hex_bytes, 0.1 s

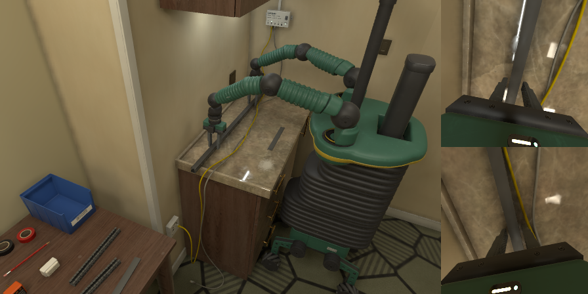R 224 932 1754, 0 100 -1, 90 0 -44, 38. L -19 921 1259, -1 100 -2, 89 0 -45, 38. Base. Camera 999, 1 60 80, 100 -1 0

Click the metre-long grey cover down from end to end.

800800800809805800A82800800800800800800A82800800800
